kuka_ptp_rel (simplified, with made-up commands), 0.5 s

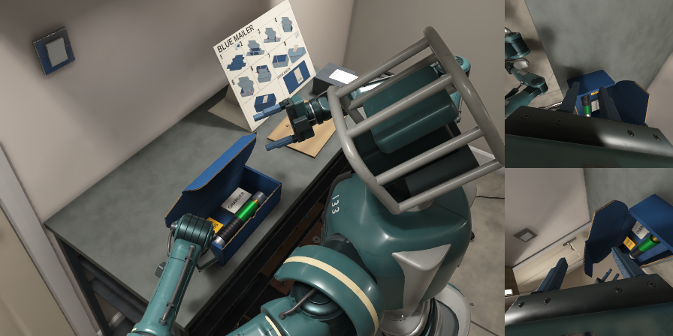R joints 117 82 -125 135 73 -10 119, 436 -163 211, 62 72 -31, -39 -7 -92, 83. L joints 81 69 -80 137 77 -69 142, 381 178 123, 35 -31 -89, 87 -24 43, 35. Torso joints 289. Base. Camera -71 588 979, 42 -57 -70, -80 -59 1

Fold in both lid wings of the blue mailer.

R: PTP_REL {A1 1.00, A2 -3.49, A3 4.58, A4 -4.15, A5 -9.32, A6 -19.80, A7 13.23}
R: GRIP(101.3)
L: PTP_REL {A1 1.11, A2 0.06, A3 3.09, A4 -4.02, A5 -8.11, A6 2.33, A7 -1.30}
L: GRIP(64.0)
